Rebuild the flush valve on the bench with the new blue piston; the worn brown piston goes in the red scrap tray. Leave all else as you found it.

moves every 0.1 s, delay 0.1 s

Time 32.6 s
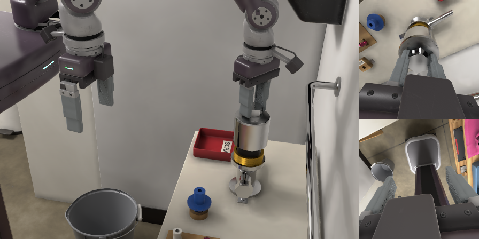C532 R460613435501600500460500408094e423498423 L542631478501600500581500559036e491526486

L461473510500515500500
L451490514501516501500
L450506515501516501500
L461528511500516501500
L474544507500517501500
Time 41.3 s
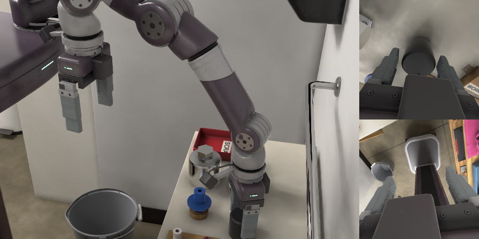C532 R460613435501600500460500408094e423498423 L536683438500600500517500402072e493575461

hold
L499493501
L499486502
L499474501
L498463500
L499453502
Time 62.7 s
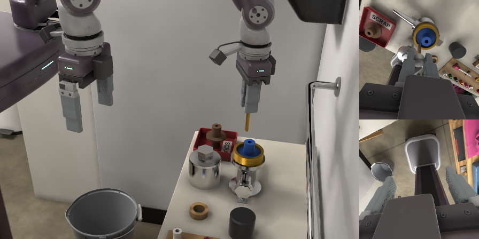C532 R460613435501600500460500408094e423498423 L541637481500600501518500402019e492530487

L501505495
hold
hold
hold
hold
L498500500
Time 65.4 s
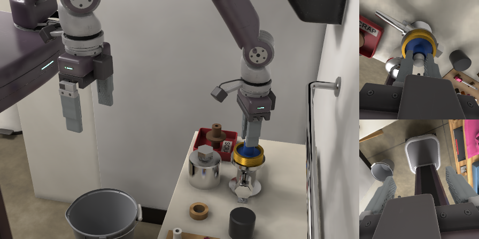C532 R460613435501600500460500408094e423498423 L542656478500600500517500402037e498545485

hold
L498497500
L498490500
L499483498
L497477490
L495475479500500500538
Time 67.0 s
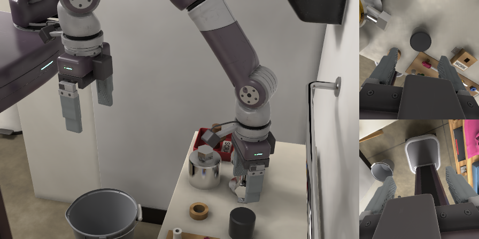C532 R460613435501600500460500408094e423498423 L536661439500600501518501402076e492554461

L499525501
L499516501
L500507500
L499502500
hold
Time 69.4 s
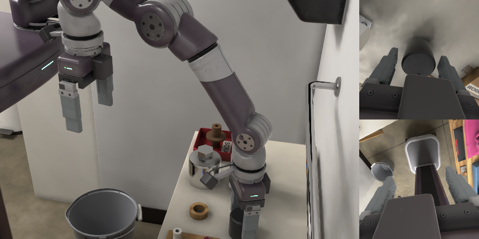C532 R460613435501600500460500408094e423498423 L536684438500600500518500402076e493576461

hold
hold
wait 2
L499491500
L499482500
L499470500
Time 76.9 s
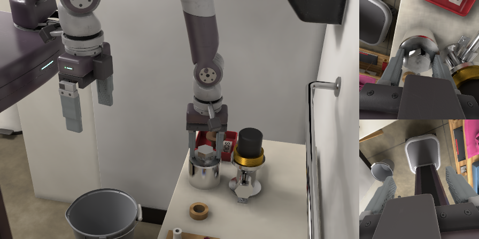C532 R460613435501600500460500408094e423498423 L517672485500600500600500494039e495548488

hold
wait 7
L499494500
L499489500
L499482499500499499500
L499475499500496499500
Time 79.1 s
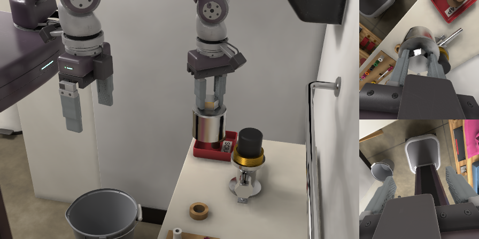C532 R460613435501600500460500408094e424499423 L520632484500600500589500546036e481516490

L529484490500482500500
L531493490500482500500
L530498491500482499500
L526499492500482499500
L520500493499483499500
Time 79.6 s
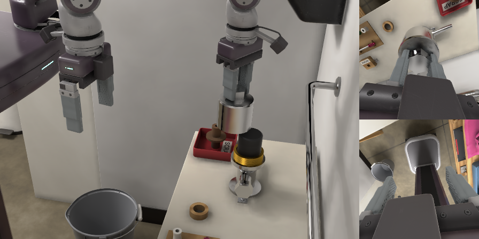C532 R461613435501600500460500408094e424498423 L534627480500600500571500571036e486520488

L515501494499486499500
L509503496500490499500
L505503498500494499500
L501501499
hold
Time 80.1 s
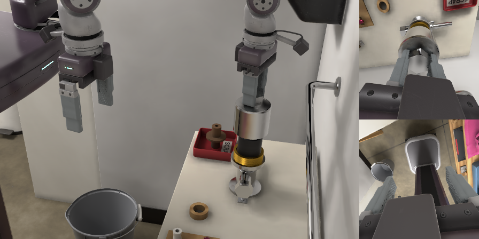C532 R460613435501600500460500408094e423498423 L542629478500600500552500585036e490526487

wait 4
L498498499
hold
hold
hold
L498507499
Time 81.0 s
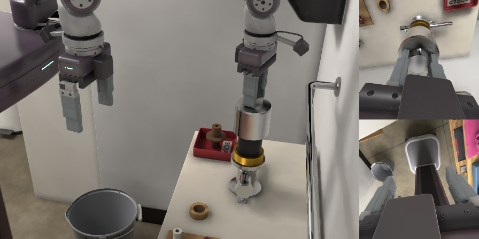C532 R460613435501600500460500408094e423498423 L542629478501600500553500585036e490526487

L498516500
L498524500
L499526500
L499522500
L498515500
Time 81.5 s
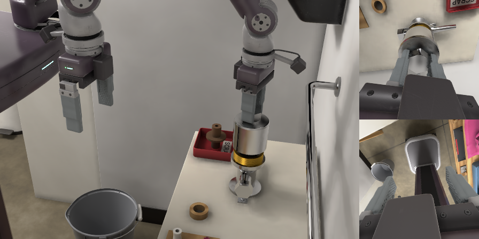C532 R460613435501600500460500408094e423498423 L542641478500600500553500585036e493532486

L498511499
L498509499
hold
hold
L498499500
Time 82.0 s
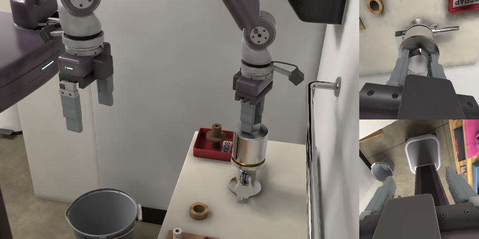C532 R460613435501600500460500408094e423498423 L542646478501600499553500585036e495537486

hold
L498499500501503500500
L498499500501517500500
L498499499501534500500
L498499499501546500500
L498499499501551500500
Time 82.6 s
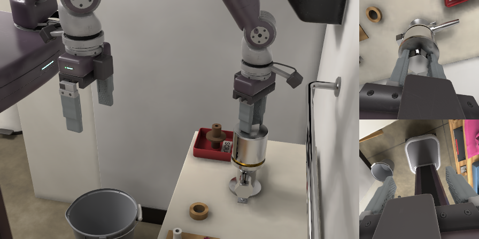C532 R460613435501600500460500408094e423498423 L542646478500600499578500563036e495537486

L497499499501553500500
L497499499501553499500
L497499499501553499500
L497499499501554499500
L497499499501554499500
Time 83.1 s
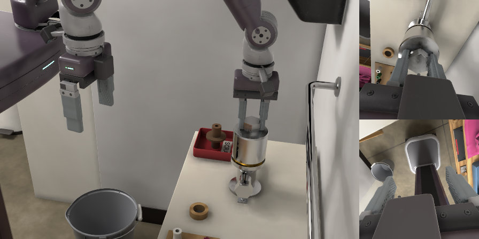C532 R461613435501600500460500408094e423498423 L542646478500600500598500480036e495537486

L496499499500553499500
L496499499500553499500
L496499499500554499500
L496499499500554499500
L496499500500553499500
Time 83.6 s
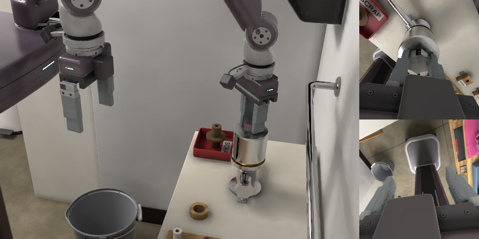C532 R461613435501600500460500408094e423498423 L543646478500600500536500407036e495537486

L495499500500553499500
L495499500500554500500
L495499500501554500500
L496499501501553500500
L496499501501553500500
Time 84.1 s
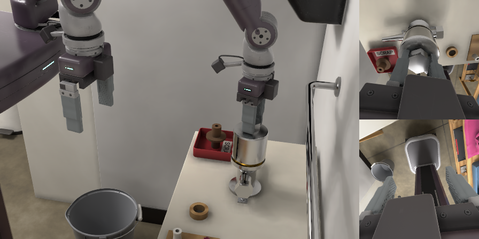C532 R461613435501600500460500408094e423498423 L543646477500600500434500425036e495537486

L496499501501553499500
L496499501501554499500
L496499501501554499500
L497499501501553499500
L497499502501553499500
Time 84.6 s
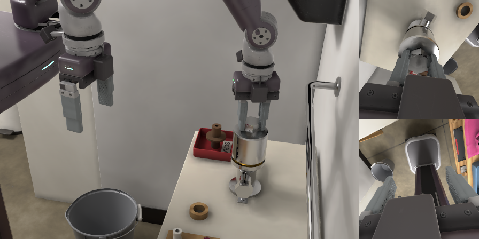C532 R461613435501600500460500408094e423498423 L542646477500600499401500514036e495538486

L497499502501554499500
L497499501500553499500
L498499501500548499500
L498499501500540499500
L498499501500524498500
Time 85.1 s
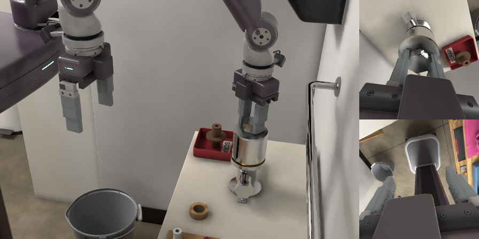C532 R460613435501600500460500408094e423498423 L542646477499600500446500584036e495538486

hold
L498499501500501499500
hold
hold
L499498500500500500500
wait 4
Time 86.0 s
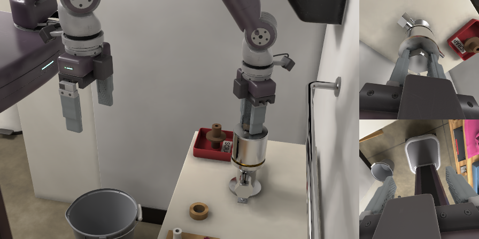C532 R460613435501600500460500408094e423498423 L542646478500600500466500594036e495538485

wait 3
L499498500500500500516
L499499500
hold
L498500499500488500500
L498499500500470499500
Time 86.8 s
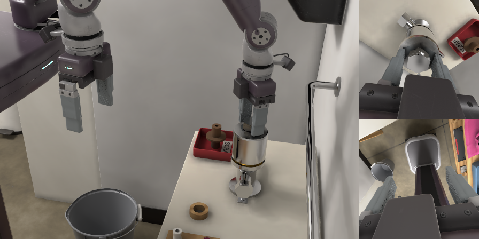C532 R460613435501600500460500408094e423498423 L542647478500600500460500592052e495538485

L498499500500456499500
L498499500500448500500
L499499500500445500500
L499499500500444500500
L499499499500444500500
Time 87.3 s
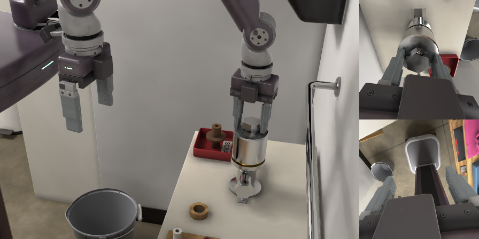C532 R460613435501600500460500408094e423498423 L542647478501600500405500532052e495538486

L498498499499444500500
L498498499499444500500
L499499500500444501500
L499499500500444501500
L499499500500443500500
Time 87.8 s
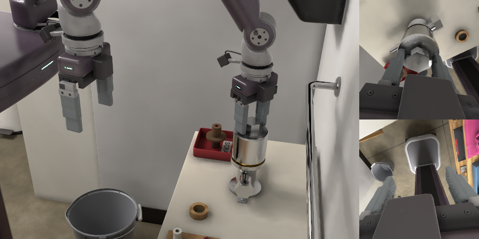C532 R460613435501600500460500408094e423498423 L542647478500600500432500427052e495538485

L498499499500443500500
L498499499500444500500
L499498500500444500500
L499498500499444500500
L499499499499444500500
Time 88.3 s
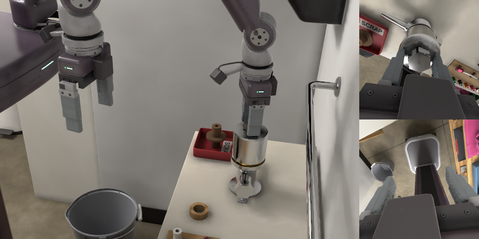C532 R460613435501600500460500408094e423498423 L542646478500600500519500402052e495538485

L498499499500444500500
L499499500500444500500
L499499500500444500500
L499499500500444500500
L498499499500444500500
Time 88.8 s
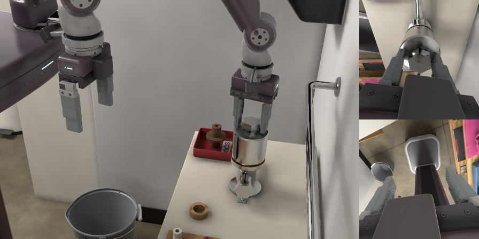C532 R460613435501600500460500408094e423498423 L542647478500600500594500467052e495538486

L498499499500444500500
L499499499500444500500
L499498500500447500500
L499499500500453500500
L498499500500468499500
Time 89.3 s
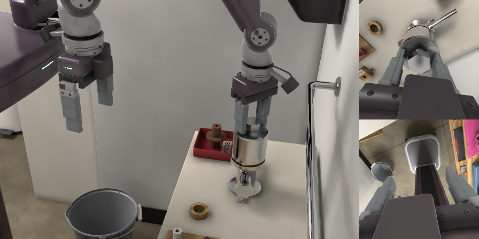C532 R460613435501600500460500408094e423498423 L542647478500600500578500562052e495538485

L498499499500486499500
hold
L499498499500500500500
hold
L499499500500500500460
L499499500500500500460
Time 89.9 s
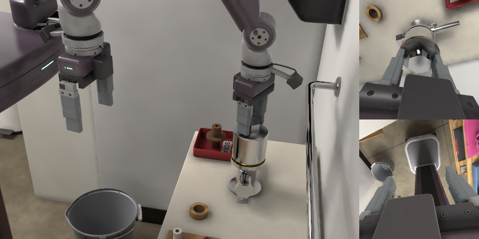C532 R460613435501600500460500408094e423498423 L542647478500600500564500577052e495538485

L499499500500500500460
L498499499500500500490
L498499499500501500490
L498499499500512500490
L498499499500529500500
L498499499500543500500
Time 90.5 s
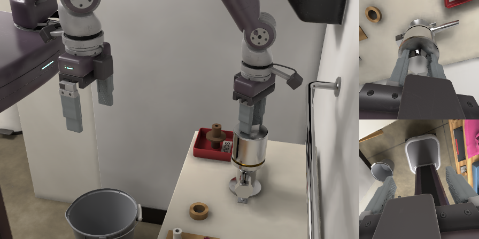C532 R460613435501600500460500408094e423498423 L542647478500600500573500568036e495538486

L498499499500551500500
L498499499500554500500
L497499498500555500500
L497499498500555499500
L497499498500556499500
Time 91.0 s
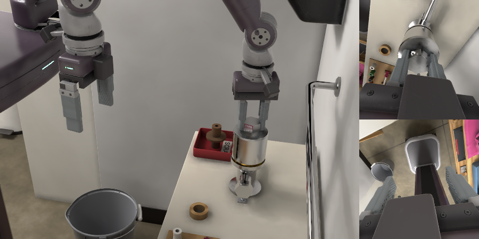C532 R461613435501600500460500408094e423498423 L542647478500600500600500491036e495538486

L496499498500556499500
L496499499500556499500
L496499499500556499500
L496499499500555499500
L495499499500555499500
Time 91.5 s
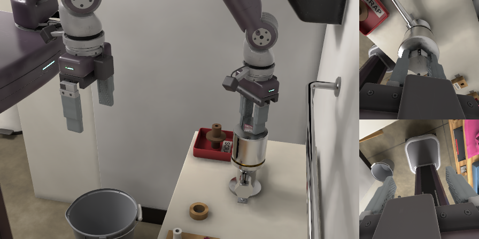C532 R461613435501600500460500408094e423498423 L543647478500600500544500410036e495538486

L495499499500556499500
L495499500500556500500
L495499500500555500500
L495499500500555500500
L495499501501556500500
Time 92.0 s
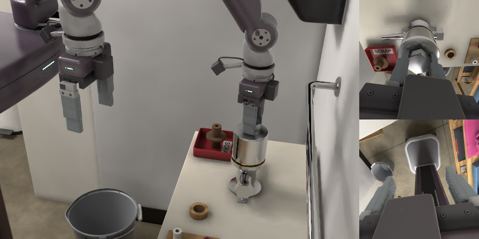C532 R461613435501600500460500408094e423498423 L543647477500600500447500416036e495538485

L496499501501556499500
L496499501501555499500
L496499501501555499500
L497499502501555499500
L497499502501552499500
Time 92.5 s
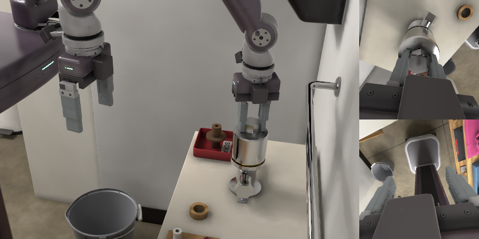C532 R460613435501600500460500408094e423498423 L542647477500600500400500501036e495538485

L497499502500547499500
L498499502500533499500
L498498501500515499500
hold
hold
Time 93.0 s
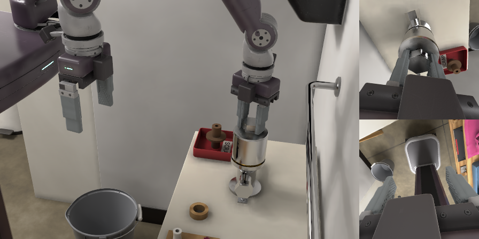C532 R460613435501600500460500408094e423498423 L542647477499600500423500564036e495538485

L498499500500500500500
hold
hold
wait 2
L499499500
hold
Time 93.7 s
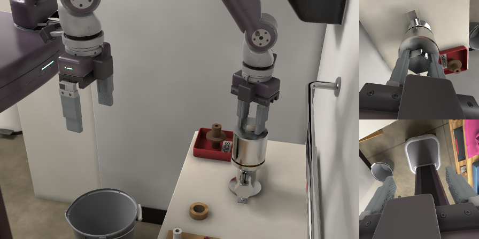C532 R460613435501600500460500408094e423498423 L542647477499600500423500564036e495538485

hold
hold
L499499500500500500516
hold
hold
hold
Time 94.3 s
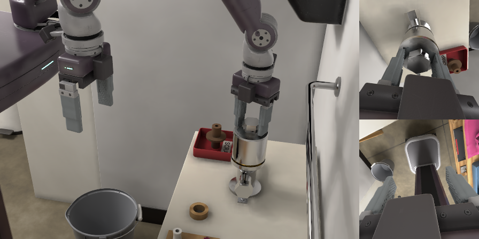C532 R460613435501600500460500408094e423498423 L542647477499600500423499564052e496539485

L498498499500495499500
L498498500500479499500
L498498501500463499500
L498499501500453500500
L498499500500449501500
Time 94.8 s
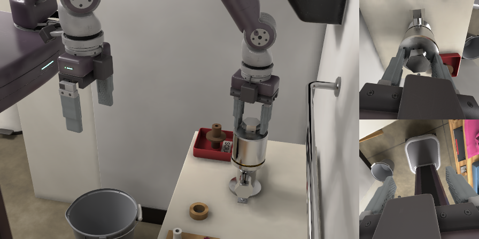C532 R460613435501600500460500408094e423498423 L542647478500600500408501539052e495538486

L499499500500447500500
L499499499500446500500
L498499499500446500500
L499499499500447500500
L499499500500447500500
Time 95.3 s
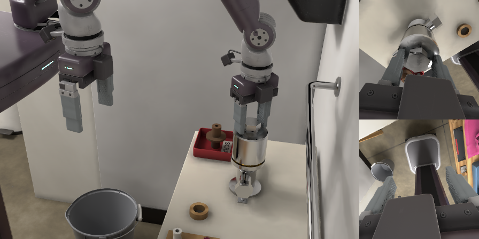C532 R460613435501600500460500408094e423498423 L542647478500600500416500446052e495538485

L499498500499446500500
L498498500499447500500
L498499500500447501500
L499499499500447501500
L499499499500446500500
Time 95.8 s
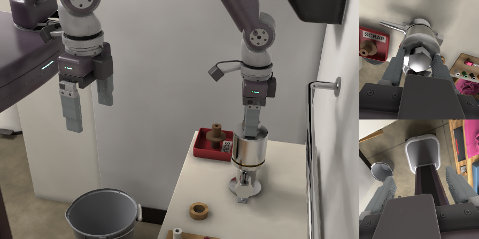C532 R460613435501600500460500408094e423498423 L542647478500600500499500400052e495538486

L499499499500446500500
L498499500500447500500
L498499500500447500500
L499499500500447500500
L499499499500447500500
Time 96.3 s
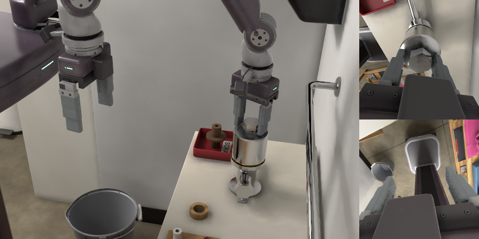C532 R460613435501600500460500408094e423498423 L542647478500600500583500445052e495538485

L499499499500448499500
L499498499500453499500
L498498500500462500500
L498499500500479500500
hold
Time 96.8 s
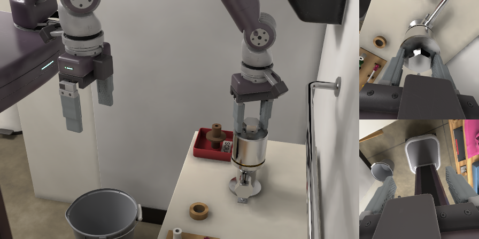C532 R460613435501600500460500408094e423498423 L542647478500600500594500533052e495538485

hold
L499498499500501500460
L499498500500501500460
L497499499500500500463
L497499499
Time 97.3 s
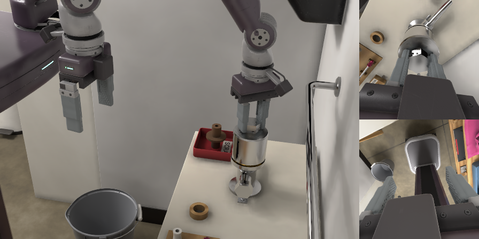C532 R461613435501600500460500408094e423498423 L542647478500600500594500534036e495538485

L497499499500501500500
L497499499500513500500
L497499499500530500500
L497499499500543500500
L497499499500550500500
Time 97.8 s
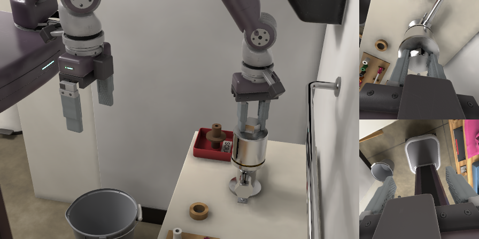C532 R461613435501600500460500408094e423498423 L542647478500600500600500507036e495538485

L497499499500553500500
L497499499500554500500
L497499499500554500500
L496499499500554499500
L496499500500555499500
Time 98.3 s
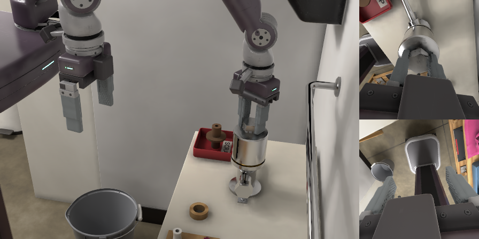C532 R461613435501600500460500408094e423498423 L543647478500600500553500415036e495538486

L496499500500554499500
L496499500500554499500
L496499500500554499500
L496499500500554499500
L496499500500554500500
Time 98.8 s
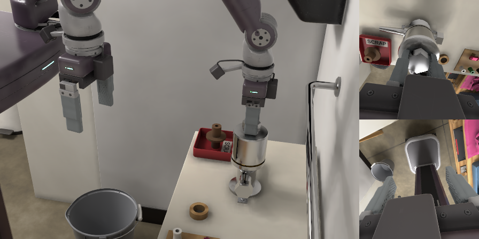C532 R460613435501600500460500408094e423498423 L543647478500600500458500409036e495538486

L496499500501554500500
L496499500501554500500
L496499500501554499500
L497499501501554499500
L497499501501554499500
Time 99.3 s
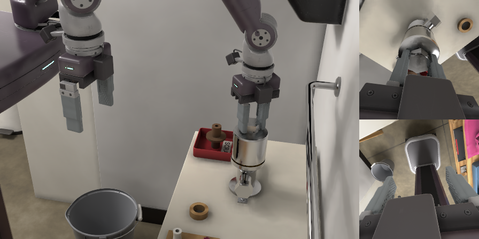C532 R461613435501600500460500408094e423498423 L542647477500600500403500475036e495538486

L497499501501554499500
L497499501500551499500
L497499501500545499500
L497499501500530499500
L497499500500513499500
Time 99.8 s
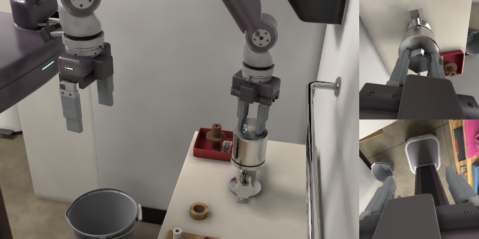C532 R460613435501600500460500408094e423498423 L542647477499600500420500559036e495538486

hold
hold
L498498500500500500500
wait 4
L498499500
hold
hold
hold
L498499500500500500516
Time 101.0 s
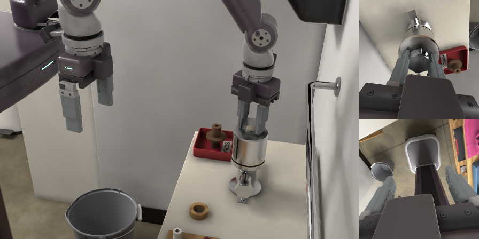C532 R460613435501600500460500408094e423498423 L542647477499600500423500564036e496539485

hold
hold
hold
L500498499500494499500
L499499500500478499500
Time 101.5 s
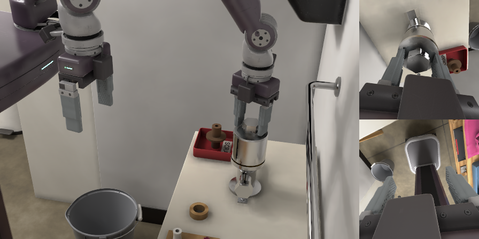C532 R460613435501600500460500408094e423498423 L542647478499600500422500563052e496539486

L498499500500462499500
L497499500500452500500
L498499500500448501500
L499499500500447501500
L499499500500447500500
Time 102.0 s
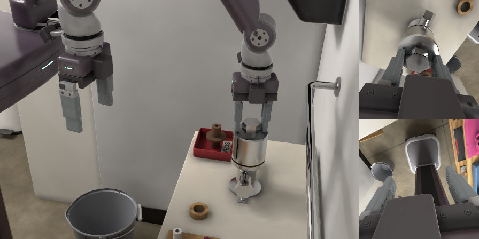C532 R460613435501600500460500408094e423498423 L542647478500600500400500490052e495538486

L498498499500446500500
L498498499500446500500
L498499499500447500500
L499499500500447500500
L499499500500447500500
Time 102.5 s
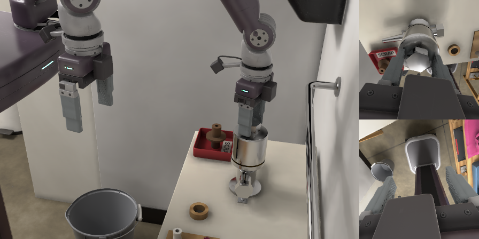C532 R460613435501600500460500408094e423498423 L542647478500600500454500411052e495538485

L499499500499447500500
L498499499499447500500
L499499499500446500500
L499499500500446500500
L499498500500447500500
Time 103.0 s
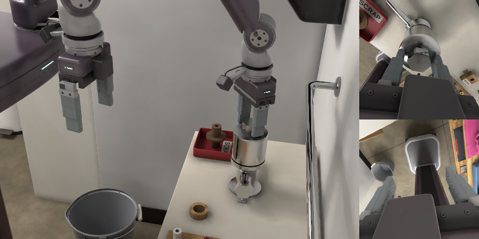C532 R460613435501600500460500408094e423498423 L542647478500600500558500418052e495538485

L498498500500447500500
L498499499499447500500
L499499499499446500500
L499499500500449500500
L499499500500454500500
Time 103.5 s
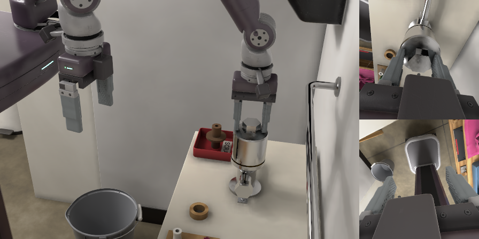C532 R460613435501600500460500408094e423498423 L542647478500600500600500502052e495538486

L498499499500464500500
L499499499500481500500
hold
hold
L498498500500500500460
